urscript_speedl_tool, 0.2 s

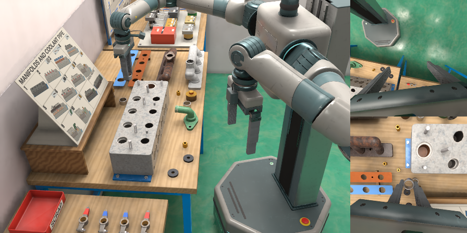R -252 836 1439, -1 100 0, -25 0 -97, 35. L 159 680 810, 0 100 0, 25 0 -97, 128. Base. Camera 970, -3 60 80, 100 4 0

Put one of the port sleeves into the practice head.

speedl(in_tool([0.117, 0.153, -0.135, -0.01, 0.00, 0.89]), a=5) # right
rq_move(206) # right
speedl(in_tool([0.000, 0.000, 0.000, 0.00, 0.00, 0.00]), a=5) # left
rq_move(0) # left
set_base([0.000, 0.000, 0.00])
